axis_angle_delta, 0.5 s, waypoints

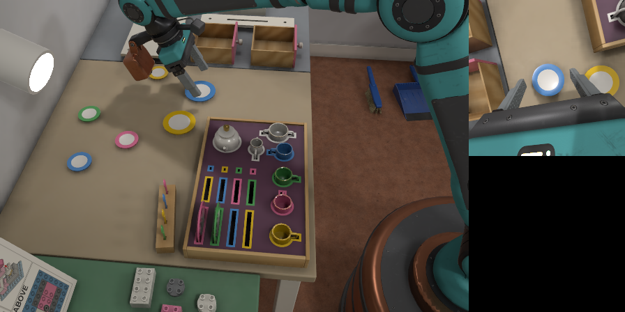R 749 -295 48, -46 1 -89, 0 100 1, 88. Camera 560 504 731, 8 -64 -77, -99 -12 0

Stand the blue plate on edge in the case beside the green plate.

position: 0.3 -0.1 -3.1; rotation: -0.48 0.76 0.44 0.7
